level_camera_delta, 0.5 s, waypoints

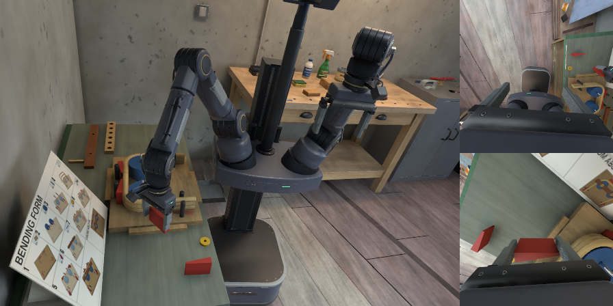R -116 732 697, 0 100 0, -82 0 58, 79. L 346 342 713, 0 100 0, -100 0 -9, 110. Base. Camera 1601, 9 54 84, 99 -16 0

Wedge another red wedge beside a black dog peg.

R578460616501425499490 L500500500 B500500500
